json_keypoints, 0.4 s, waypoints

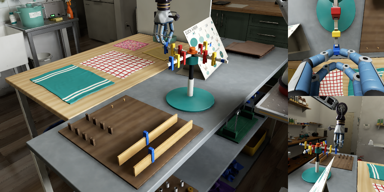R 827 131 1129, 0 0 -100, 2 100 0, 12, tips 18 -12 145, 18 16 145, -18 5 143, -18 -5 143. Base. Camera 80 1076 1499, 60 -63 -49, -74 -67 -4
{"arm": {"points": [826.4, 131.6, 1249.1, 826.3, 115.4, 1129.2, 826.9, 147.0, 1129.1], "thumb": [18.1, -11.8, 145.1], "index": [18.4, 15.7, 145.2], "middle": [-18.4, 5.0, 143.4], "ring": [-18.4, -5.0, 143.2]}, "base": [0.0, 0.0, 0.000]}

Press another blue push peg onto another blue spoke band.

{"arm": {"points": [825.8, 131.9, 1250.7, 826.4, 113.9, 1130.8, 826.9, 148.3, 1130.6], "thumb": [18.1, -13.6, 144.4], "index": [18.4, 17.2, 145.2], "middle": [-18.4, 6.6, 143.3], "ring": [-18.4, -6.0, 143.2]}, "base": [0.0, -0.1, 0.000]}
